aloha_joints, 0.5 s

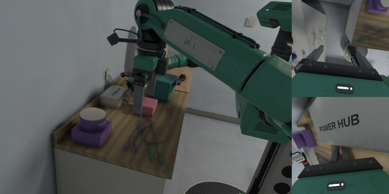R joints 79 38 -92 76 -61 52 -156, 713 -134 36, 11 66 -74, 2 -75 -66, 11. L joints 156 70 -133 105 114 -105 30, 466 460 349, 0 0 -100, 0 -100 0, 110. Torso joints 523. Base. Camera 349 959 588, 20 -89 -41, -96 -27 12
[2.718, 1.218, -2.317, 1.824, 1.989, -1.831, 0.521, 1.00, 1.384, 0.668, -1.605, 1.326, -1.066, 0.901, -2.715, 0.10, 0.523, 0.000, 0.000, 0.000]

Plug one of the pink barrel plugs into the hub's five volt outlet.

[2.714, 1.214, -2.318, 1.820, 1.989, -1.828, 0.519, 1.00, 1.379, 0.635, -1.590, 1.256, -1.054, 0.923, -2.746, 0.00, 0.523, 0.000, 0.000, 0.000]
